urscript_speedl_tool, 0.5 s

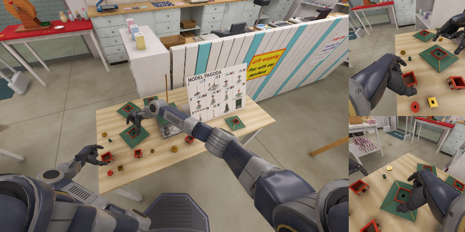R -233 601 386, -35 87 -35, -71 0 71, 58, tips 15 -3 125, 15 97 125, 6 44 74, -10 40 66, -22 39 60. L -355 620 235, 43 86 26, 52 0 -86, 53, tips 15 0 124, 15 -93 126, 6 -44 74, -10 -40 66, -22 -39 60. Base. Camera 680, 0 79 62, 100 0 0

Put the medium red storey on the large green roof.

speedl(in_tool([-0.010, 0.005, 0.031, 0.01, 0.02, -0.02]), a=5) # right
rq_move(101) # right
set_thumb([0.000, 0.000, 0.000]) # right
set_index([0.000, 0.000, 0.000]) # right
set_middle([0.000, 0.000, 0.000]) # right
set_ring([0.000, 0.000, 0.000]) # right
set_little([0.000, 0.000, 0.000]) # right
speedl(in_tool([0.000, 0.000, 0.000, 0.00, 0.00, 0.00]), a=5) # left
rq_move(112) # left
set_thumb([0.000, 0.000, 0.000]) # left
set_index([0.000, 0.000, 0.000]) # left
set_middle([0.000, 0.000, 0.000]) # left
set_ring([0.000, 0.000, 0.000]) # left
set_little([0.000, 0.000, 0.000]) # left
set_base([0.000, 0.000, 0.000])
